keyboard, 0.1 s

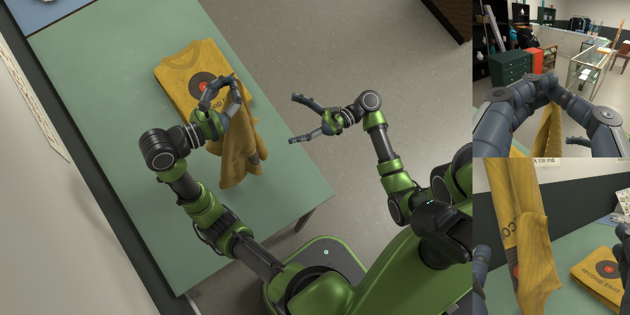R 167 1503 591, -99 2 10, 10 1 99, 126, tips 0 -75 146, 12 74 147, -12 74 147. L -27 1097 522, 43 9 90, 90 -1 -43, 0, tips 0 3 144, 12 -2 145, -12 -7 147. Base. Camera 2715, -1 96 29, 100 1 0

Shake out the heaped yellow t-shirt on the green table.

R> d1 f6 s4 L> a3 r1 w4 q3
